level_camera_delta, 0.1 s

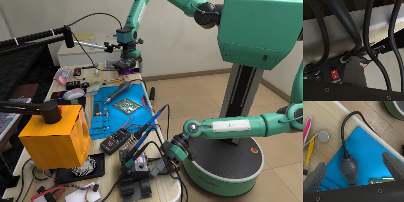R -118 498 1054, 3 100 4, 87 -1 -49, 110. L 8 597 410, -70 45 -55, 33 -49 -81, 0. Camera 626, 0 57 82, 100 0 0

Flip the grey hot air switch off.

R500500500500500500501 L498499499500500500500
